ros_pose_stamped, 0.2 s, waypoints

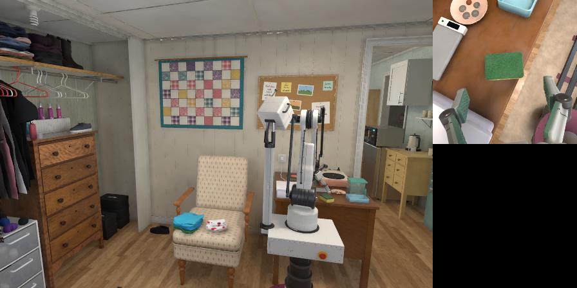R 527 -186 888, 28 -41 -87, -83 -56 0, 114. Base. Camera -1424 170 1528, 96 23 -17, 23 -97 0
pose: {position: {x: 0.5266, y: -0.1858, z: 0.8877}, orientation: {x: 0.852, y: -0.455, z: 0.230, w: 0.120}}
gripper: {position: 0.1140}
base: {forward: 0.0000, left: 0.0000, turn_left: 0.000}

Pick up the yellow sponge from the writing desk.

pose: {position: {x: 0.5314, y: -0.1929, z: 0.8797}, orientation: {x: 0.852, y: -0.455, z: 0.229, w: 0.120}}
